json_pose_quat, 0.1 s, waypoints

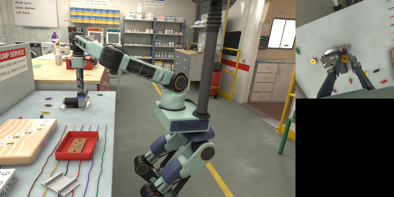R 529 -217 130, -1 -1 -100, 14 99 -1, 30. Base. Camera 397 1008 455, -21 -93 -31, -98 21 5
{"arm": {"position": [0.529, -0.217, 0.130], "rotation": [0.004, -0.072, -0.997, 0.004], "gripper": 0.030}, "base": [0.000, 0.000, 0.000]}

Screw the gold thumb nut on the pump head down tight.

{"arm": {"position": [0.528, -0.215, 0.128], "rotation": [0.005, -0.153, -0.988, 0.003], "gripper": 0.040}, "base": [-0.001, 0.000, 0.000]}
